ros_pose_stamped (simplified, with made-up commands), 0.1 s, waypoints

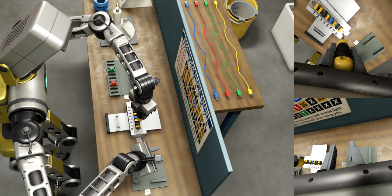R 484 -277 1018, 68 33 -65, 21 -94 -26, 30. L 450 -97 1023, 0 0 -100, 50 -86 0, 33. Base. Camera 269 -711 2166, 16 51 -85, 98 -18 8
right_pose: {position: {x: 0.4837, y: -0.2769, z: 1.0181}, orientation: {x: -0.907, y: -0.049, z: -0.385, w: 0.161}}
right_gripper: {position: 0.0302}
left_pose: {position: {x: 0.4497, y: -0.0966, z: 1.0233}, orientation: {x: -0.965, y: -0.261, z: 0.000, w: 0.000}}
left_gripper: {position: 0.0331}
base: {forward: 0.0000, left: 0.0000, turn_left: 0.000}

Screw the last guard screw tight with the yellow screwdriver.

right_pose: {position: {x: 0.4835, y: -0.2761, z: 1.0175}, orientation: {x: -0.907, y: -0.054, z: -0.385, w: 0.162}}
left_pose: {position: {x: 0.4508, y: -0.0964, z: 1.0154}, orientation: {x: -0.993, y: -0.114, z: -0.001, w: 0.000}}
left_gripper: {position: 0.0000}
base: {forward: 0.0004, left: -0.0001, turn_left: -0.001}
